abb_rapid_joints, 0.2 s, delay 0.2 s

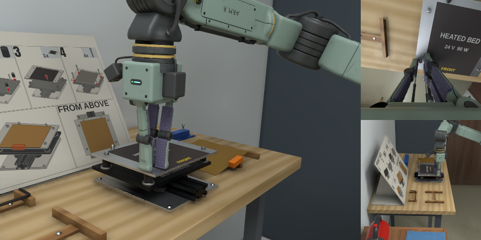R joints -32 109 -85 83 -72 97 70, 360 545 83, 0 1 -100, 74 -68 0, 13. Torso joints 585. Base. Camera -159 628 259, 95 -24 -21, -23 -97 5
MoveAbsJ [-32.4,108.8,-84.8,82.9,-72.0,96.9,69.9], vmax, fine, tool0;
g_MoveTo 12.6;
Set_torso [585.3];
Set_base [0.0,0.0,0.0];

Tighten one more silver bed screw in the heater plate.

MoveAbsJ [-33.5,104.8,-80.5,82.2,-76.8,100.8,14.7], vmax, fine, tool0;
